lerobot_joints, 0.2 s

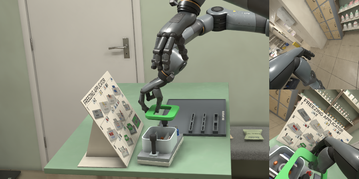R joints 89 48 -90 81 -117 64 -101, 660 -98 164, 0 0 -100, 96 -30 0, 24, tips 17 25 124, 25 65 125, 6 66 124, -13 42 57. L joints 101 82 -71 83 -106 97 -117, 602 337 462, 0 0 -100, -71 -71 0, 96, tips 17 13 122, 29 -106 123, 6 -107 125, -18 -107 121. Torso joints 759. Camera 682 1517 748, 2 -96 -29, -100 0 -7
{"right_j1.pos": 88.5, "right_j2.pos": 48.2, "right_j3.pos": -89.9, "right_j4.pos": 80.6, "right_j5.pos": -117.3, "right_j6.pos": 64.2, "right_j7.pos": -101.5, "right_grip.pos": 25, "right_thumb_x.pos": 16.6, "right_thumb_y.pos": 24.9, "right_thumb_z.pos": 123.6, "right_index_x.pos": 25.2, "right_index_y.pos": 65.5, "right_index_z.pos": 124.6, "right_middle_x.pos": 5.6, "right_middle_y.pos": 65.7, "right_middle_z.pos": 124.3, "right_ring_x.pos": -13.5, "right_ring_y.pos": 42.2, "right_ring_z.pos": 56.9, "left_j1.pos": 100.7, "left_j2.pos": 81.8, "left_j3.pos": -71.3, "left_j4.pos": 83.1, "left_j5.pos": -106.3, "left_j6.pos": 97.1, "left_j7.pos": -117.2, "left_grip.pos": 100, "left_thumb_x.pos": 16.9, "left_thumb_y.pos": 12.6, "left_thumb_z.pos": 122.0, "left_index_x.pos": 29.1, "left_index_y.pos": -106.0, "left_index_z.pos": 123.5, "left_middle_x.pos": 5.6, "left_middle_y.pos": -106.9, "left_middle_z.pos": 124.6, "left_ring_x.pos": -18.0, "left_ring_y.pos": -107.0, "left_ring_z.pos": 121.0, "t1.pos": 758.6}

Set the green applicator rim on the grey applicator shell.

{"right_j1.pos": 88.7, "right_j2.pos": 39.8, "right_j3.pos": -89.2, "right_j4.pos": 72.8, "right_j5.pos": -117.5, "right_j6.pos": 65.7, "right_j7.pos": -99.9, "right_grip.pos": 10, "right_thumb_x.pos": 19.7, "right_thumb_y.pos": 50.1, "right_thumb_z.pos": 115.5, "right_index_x.pos": 24.2, "right_index_y.pos": 51.9, "right_index_z.pos": 120.5, "right_middle_x.pos": 5.6, "right_middle_y.pos": 53.5, "right_middle_z.pos": 119.5, "right_ring_x.pos": -13.3, "right_ring_y.pos": 41.4, "right_ring_z.pos": 57.4, "left_j1.pos": 100.7, "left_j2.pos": 81.8, "left_j3.pos": -71.3, "left_j4.pos": 83.1, "left_j5.pos": -106.3, "left_j6.pos": 97.1, "left_j7.pos": -117.2, "left_grip.pos": 100, "left_thumb_x.pos": 16.8, "left_thumb_y.pos": 12.6, "left_thumb_z.pos": 122.0, "left_index_x.pos": 29.1, "left_index_y.pos": -106.0, "left_index_z.pos": 123.5, "left_middle_x.pos": 5.6, "left_middle_y.pos": -106.9, "left_middle_z.pos": 124.6, "left_ring_x.pos": -18.0, "left_ring_y.pos": -107.0, "left_ring_z.pos": 121.0, "t1.pos": 758.6}
